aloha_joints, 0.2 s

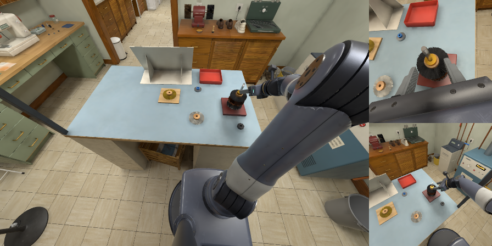R joints 31 27 92 54 45 93, 563 -153 1027, 65 28 -71, 38 -93 -2, 58. Torso joints 478. Base. Head 4 56. Camera 12 158 1492, 56 4 -83, 7 -100 0
[0.541, 0.465, 1.606, 0.937, 0.792, 1.627, 0.52, 0.478, 0.000, 0.000, 0.000, 0.068, 0.978]

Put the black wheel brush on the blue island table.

[0.535, 0.473, 1.605, 0.942, 0.782, 1.624, 0.52, 0.478, 0.000, 0.000, 0.000, 0.067, 0.976]
